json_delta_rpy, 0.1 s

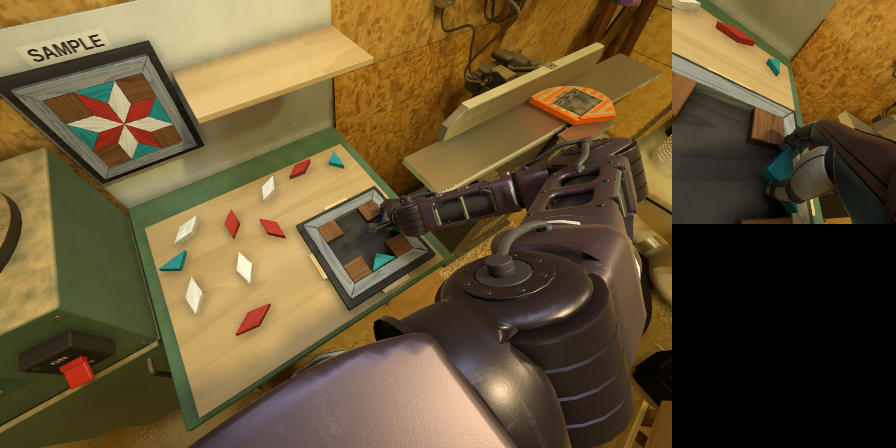R 368 -362 48, 0 0 -100, 87 -49 0, 39, tips 12 25 106, 21 76 105, 4 77 106, -8 34 55, -18 33 50. Base. Head -32 58. Camera 108 -39 676, 45 -28 -85, -53 -85 0

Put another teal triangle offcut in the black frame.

{"arm": {"position": {"x": 0.3, "y": 0.1, "z": 1.4}, "grip": 0.46, "thumb": {"thumb_x": 0.0, "thumb_y": -3.0, "thumb_z": 0.5}, "index": {"index_x": 0.7, "index_y": 2.0, "index_z": -0.2}, "middle": {"middle_x": -0.4, "middle_y": 2.5, "middle_z": -0.1}}}
